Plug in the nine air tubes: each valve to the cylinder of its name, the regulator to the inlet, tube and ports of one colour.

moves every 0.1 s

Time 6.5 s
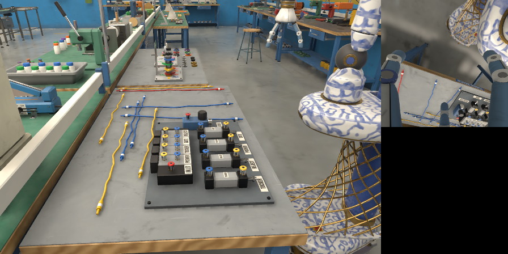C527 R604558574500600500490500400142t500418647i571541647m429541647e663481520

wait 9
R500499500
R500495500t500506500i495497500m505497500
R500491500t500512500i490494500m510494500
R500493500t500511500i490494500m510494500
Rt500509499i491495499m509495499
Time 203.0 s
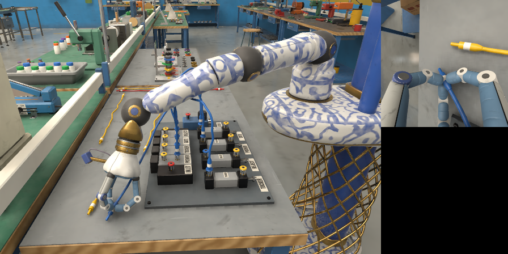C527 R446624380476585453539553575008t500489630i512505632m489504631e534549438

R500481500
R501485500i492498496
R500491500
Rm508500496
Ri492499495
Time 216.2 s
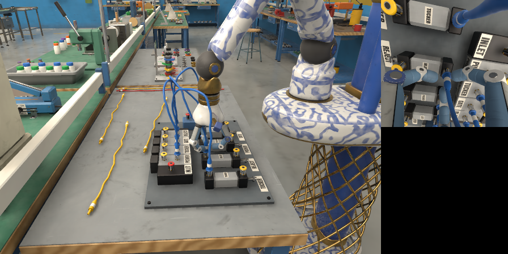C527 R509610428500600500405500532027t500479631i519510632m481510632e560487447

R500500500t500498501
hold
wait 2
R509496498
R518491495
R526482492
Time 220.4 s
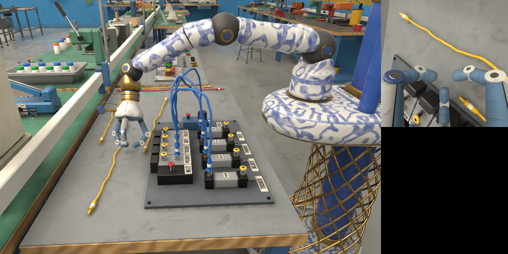C527 R445615441496585447507553585029t500477632i520511632m480511632e523531471

B507519500
B512534501
B516546501
B519554501
B520558501
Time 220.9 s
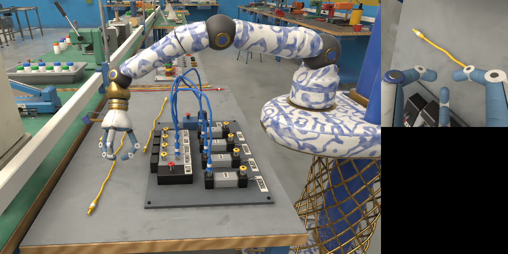C527 R439615419496585447507553585029t500477632i520511632m480511632e517531452

B520557502
B519553502
B516545501
B511533500
B506519500
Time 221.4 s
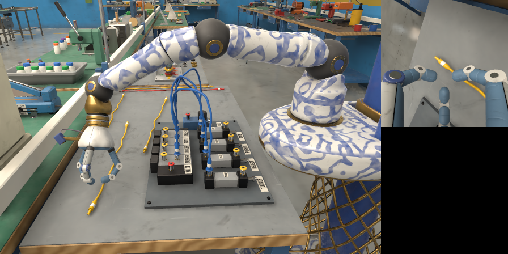C527 R432615395496585448506553585029t500477632i520511632m480511632e510531426

hold
hold
hold
hold
hold
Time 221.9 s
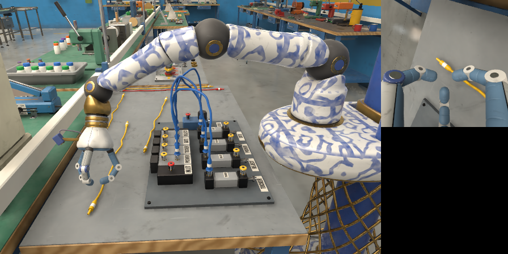C527 R432615394496585447506553585029t500477632i520511632m480511632e509531425

hold
R500509491
R499518482
R499524480
R500522485
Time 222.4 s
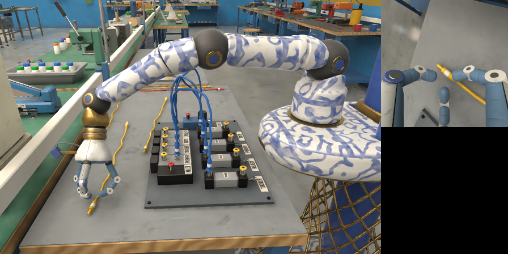C527 R431623388496585447506553585029t500477632i520511632m480511632e509536422

R500518493
R500515498
R500511500
R500507500
Rm500502501
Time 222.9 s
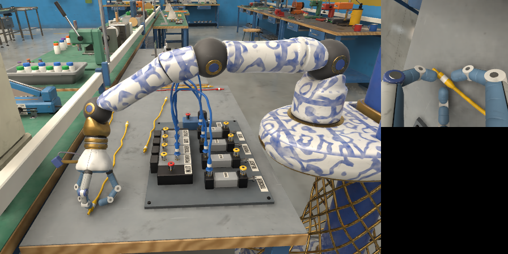C527 R431627387496585448506553585028t500477632i519509631m480509631e508542422

Rt500505500i497500501m504500501
hold
Ri496500501
Rt500504500i496500501m504500501
Ri496500501m504500501
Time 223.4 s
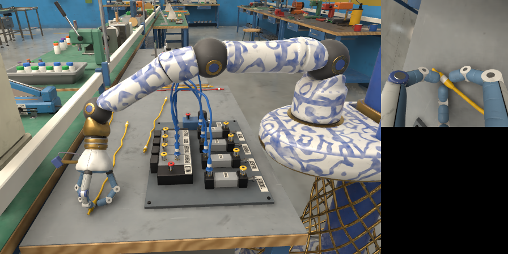C527 R431628387496585448506552585018t500483632i516507632m484507632e508542422

R501505499t500501500i496500501m504500501
Rt500498501i496500501m505500501
Rt500498501i496499501m505499501
Ri495499500m505499500
Ri495499500m501502500
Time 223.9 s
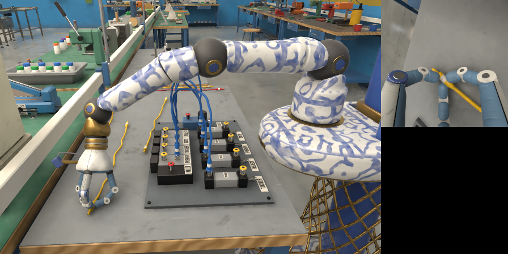C527 R431628387495585448506553585013t500482632i512505633m488504633e508542422

Rt500502499i497501498m503501498
Rt500504498i496500497m505500497
R501502499
R500498499
R500493499i495499497m506499497
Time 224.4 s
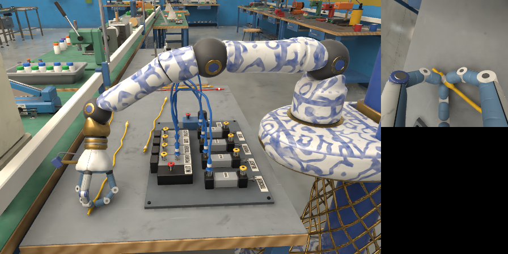C527 R431627387496585448506553585010t500485630i512505632m489505632e508541422

R500488500499500500500i494499496m506498496
R501484500t500501500i493498496m507497496
R500482500i492498495m508497495
R500485500t500502500
R500492500
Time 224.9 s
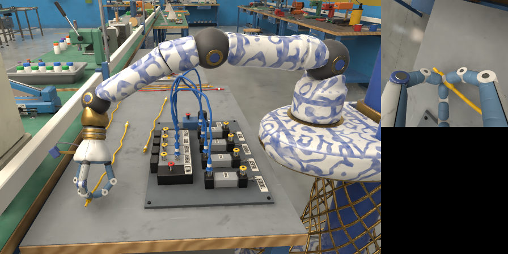C527 R431620387496585447506553584009t500486630i512505632m489504632e509536422

Rt500501500i491498495
R500499500m509498494
Ri491498494
Rt500500501
hold
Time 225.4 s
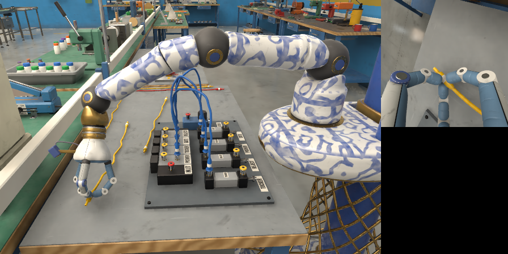C527 R431620387496585447506553584009t500487630i512505632m489504632e509535422

hold
hold
hold
R500491500
R501481502t500500501
R507474508502500498500
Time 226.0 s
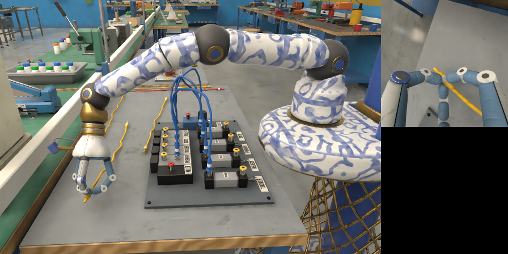C527 R431616387496585447506553584009t500487631i512505632m489504632e510532422

R513473514504500494500
R518474520510499487500m509499494
R520477524517500480500
R521481525523503480500i491499494
R522484524527506484500
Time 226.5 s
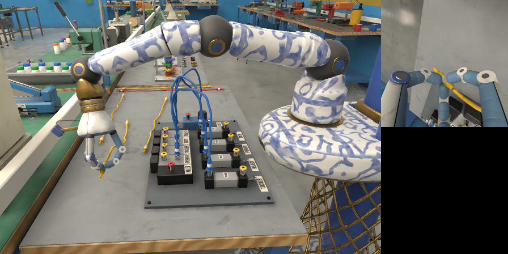C527 R441604398516593466518531593009t500486631i512505632m489505632e511529421

R523486522530507488500
R521488520532507491500
R520489518533507494500t500499501
R520491517533507495500m510498494
R520491517533507496500
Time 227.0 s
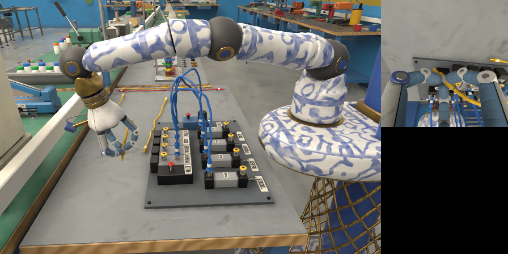C527 R452598409529595514532477592010t500486631i512505632m489505632e514529409

R520493517533507497500i490498494
R523494517533508498500
R526495518532508498500
R530498519526508496500i490499493e513512473
R533500519519507494500e513506476
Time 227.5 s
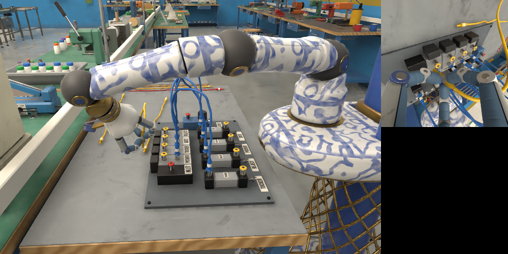C527 R465595420539574555541433562010t500486631i512505632m489506632e520534396

R531505517512506493500
R525509514507504493500
R515513509504502495500
R507514503
R502509500
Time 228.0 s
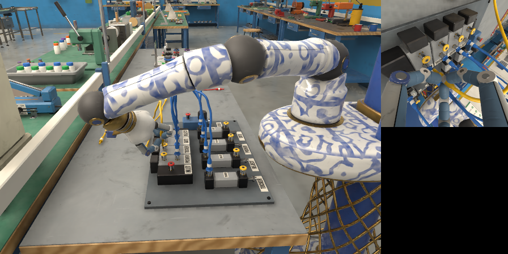C527 R476599425549563560538422550010t500486631i512505632m489505632e523536391

Rm510497493
hold
hold
R500507500504500502500
R500512500507500505500
